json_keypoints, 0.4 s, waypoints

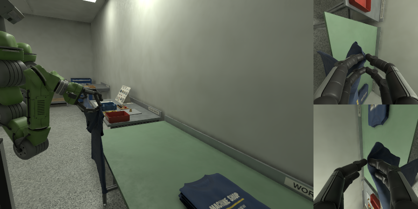R 417 -305 1261, 86 1 -51, -51 0 -86, 0, tips 19 -3 143, 18 13 145, -18 31 146, -18 -24 146. L 414 302 1202, 81 0 -59, 59 1 81, 0, tips 19 5 148, 18 -10 148, -18 -5 147, -18 4 147. Base. Camera 297 -1086 1435, 47 85 -22, 88 -48 3
{"right": {"points": [313.9, -305.6, 1321.3, 422.5, -304.6, 1269.4, 412.4, -304.6, 1252.1], "thumb": [18.5, -3.5, 143.4], "index": [18.4, 12.6, 145.3], "middle": [-18.4, 31.5, 146.3], "ring": [-18.4, -24.3, 146.5]}, "left": {"points": [317.3, 301.6, 1272.1, 420.2, 301.8, 1209.7, 408.5, 301.7, 1193.5], "thumb": [18.6, 5.3, 147.5], "index": [18.4, -9.8, 147.9], "middle": [-18.4, -4.6, 146.9], "ring": [-18.4, 4.2, 147.3]}, "base": [0.0, 0.0, 0.000]}

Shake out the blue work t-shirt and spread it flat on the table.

{"right": {"points": [327.1, -304.9, 1270.4, 427.4, -304.4, 1203.7, 415.0, -304.5, 1188.0], "thumb": [18.4, 2.6, 140.4], "index": [18.4, -1.3, 139.0], "middle": [-18.4, 31.3, 146.3], "ring": [-18.4, -24.1, 146.6]}, "left": {"points": [329.1, 302.0, 1221.2, 422.3, 303.1, 1144.9, 408.4, 302.9, 1130.6], "thumb": [18.0, -32.0, 120.0], "index": [18.4, 41.1, 105.2], "middle": [-18.4, 41.4, 106.0], "ring": [-18.4, -42.6, 104.7]}, "base": [0.4, -0.1, 0.000]}
